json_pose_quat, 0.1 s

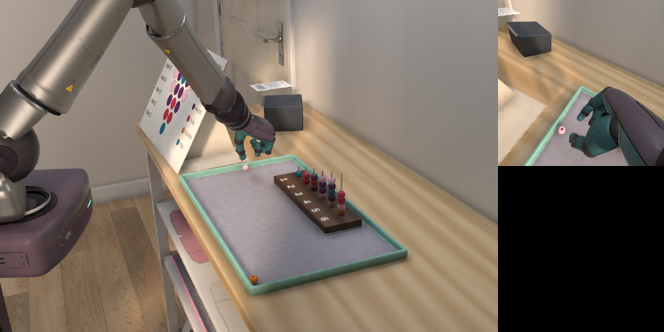R 440 435 60, -19 33 -93, 87 49 0, 12, tips 15 28 124, 15 66 125, 7 44 74, -10 40 66, -22 39 59. Camera 521 -921 598, -6 92 -39, 100 4 -5
{"arm": {"position": [0.440, 0.435, 0.060], "rotation": [0.168, -0.494, -0.848, -0.095], "gripper": 0.012, "thumb": [0.015, 0.028, 0.124], "index": [0.015, 0.066, 0.125], "middle": [0.007, 0.044, 0.074], "ring": [-0.010, 0.040, 0.066], "little": [-0.022, 0.039, 0.059]}}

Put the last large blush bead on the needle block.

{"arm": {"position": [0.433, 0.446, 0.050], "rotation": [0.168, -0.499, -0.845, -0.096], "thumb": [0.015, 0.027, 0.124], "middle": [0.007, 0.043, 0.074], "ring": [-0.010, 0.040, 0.065], "little": [-0.022, 0.039, 0.060]}}
